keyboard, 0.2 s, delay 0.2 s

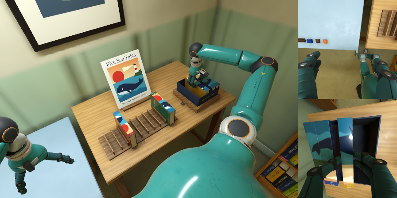R 249 657 788, 17 98 11, -81 20 -55, 26, tips 0 -22 146, 12 21 146, -12 21 146. L -360 543 224, 0 100 0, 83 0 56, 126, tips 0 75 145, 12 -74 147, -12 -74 147. Base. Camera 783, -4 70 71, 100 5 0

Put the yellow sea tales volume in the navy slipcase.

R> d9 r3 w5 i1 l2 z6
